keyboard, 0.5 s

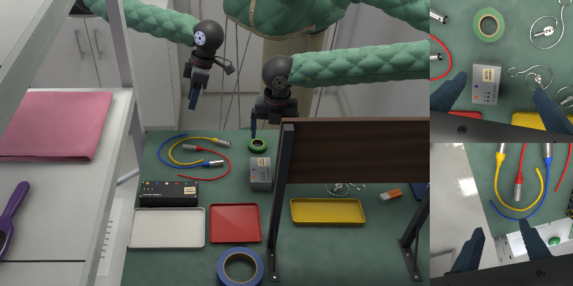R -78 783 999, -26 95 -17, 7 -16 -99, 50. L 153 798 859, 0 100 0, 99 0 -16, 96. Camera 924, -1 69 72, 100 1 0

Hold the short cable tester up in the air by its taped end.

R> d7 f36 s2 k1 e3 j1 L> a11 f44 w15 q4
